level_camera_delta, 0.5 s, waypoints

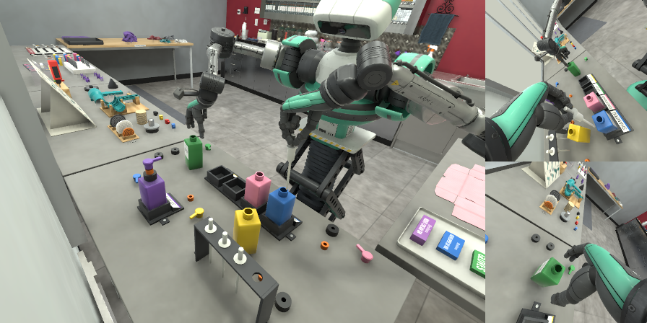R -143 389 817, 2 100 0, -56 2 83, 82, tips 15 -2 124, 24 95 126, 6 96 125, -10 41 66, -21 39 59. L 141 246 503, -7 100 4, 72 8 -69, 0, tips 15 -39 124, 23 -58 125, 6 -50 124, -10 -42 58, -21 -41 53. Base. Camera 561, 4 53 84, 100 -8 0

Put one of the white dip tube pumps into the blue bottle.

R486509513501510501501m500500500r500500500l501500500 L507511521502507499500t501494498i499504498m500500499r500501501l500500500 B500500500
